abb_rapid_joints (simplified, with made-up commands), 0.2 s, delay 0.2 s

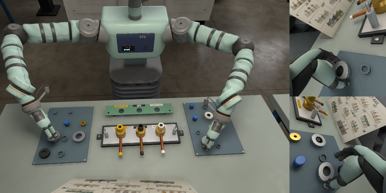R joints 78 94 -74 100 121 -49 -2, 538 -366 60, 0 0 -100, 84 55 0, 66, tips 13 0 105, 20 79 105, 5 79 105. L joints 80 76 -76 92 102 -48 19, 601 281 20, 0 0 -100, -87 50 0, 45, tips 13 -11 105, 20 -68 105, 5 -69 105. Torso joints 197. Base. Camera 988 -31 771, -65 7 -75, 7 100 2
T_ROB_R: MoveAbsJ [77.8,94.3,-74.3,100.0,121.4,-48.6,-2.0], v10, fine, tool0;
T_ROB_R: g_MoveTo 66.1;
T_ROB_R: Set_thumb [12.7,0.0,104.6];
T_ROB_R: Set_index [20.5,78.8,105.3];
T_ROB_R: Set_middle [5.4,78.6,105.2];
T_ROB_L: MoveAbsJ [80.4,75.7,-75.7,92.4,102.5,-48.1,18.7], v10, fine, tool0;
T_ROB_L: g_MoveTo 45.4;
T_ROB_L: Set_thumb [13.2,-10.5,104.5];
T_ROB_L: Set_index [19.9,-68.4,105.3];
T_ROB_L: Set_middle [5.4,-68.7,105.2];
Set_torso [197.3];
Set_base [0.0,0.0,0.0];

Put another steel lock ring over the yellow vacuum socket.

T_ROB_R: MoveAbsJ [73.8,92.1,-75.0,99.2,118.6,-43.6,-4.6], v100, fine, tool0;
T_ROB_R: g_MoveTo 66.3;
T_ROB_R: Set_thumb [12.8,0.8,104.6];
T_ROB_R: Set_index [20.5,79.0,105.3];
T_ROB_R: Set_middle [5.5,79.0,105.1];
T_ROB_L: g_MoveTo 30.4;
T_ROB_L: Set_thumb [14.6,-30.3,101.3];
T_ROB_L: Set_index [18.9,-59.3,104.4];
T_ROB_L: Set_middle [5.4,-58.2,103.2];
Set_base [0.1,0.2,0.0];
